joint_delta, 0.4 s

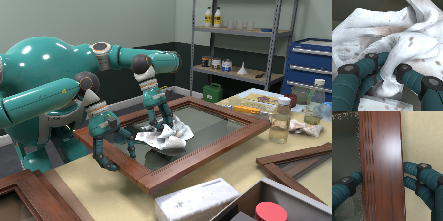R joints 98 46 -53 96 62 -88 160, 621 -64 880, 41 11 -90, -5 -99 -15, 54, tips 0 -43 145, 12 27 146, -12 28 147. L joints 100 60 -57 109 -114 94 -15, 579 157 893, 41 6 -91, 12 -99 -2, 0, tips 0 9 146, 12 -3 148, -12 -4 146. Torso joints 373. Camera 1195 -446 1304, -66 65 -37, 70 71 0

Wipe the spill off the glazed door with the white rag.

R503498498498500496499485t500530494i500478493m500477493 L520441487520488537568500t500473484i500523487m500520489
